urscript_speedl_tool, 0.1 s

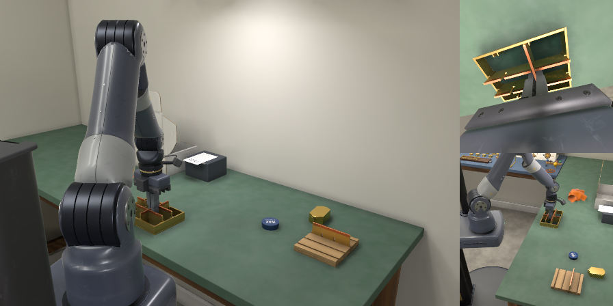R -226 554 1100, -1 100 0, 77 1 -64, 3. Base. Camera 1412, 0 32 95, 100 0 0

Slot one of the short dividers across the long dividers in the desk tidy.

speedl(in_tool([0.001, 0.000, 0.000, 0.00, -0.06, 0.00]), a=5)
rq_move(208)
set_base([0.000, 0.000, 0.00])
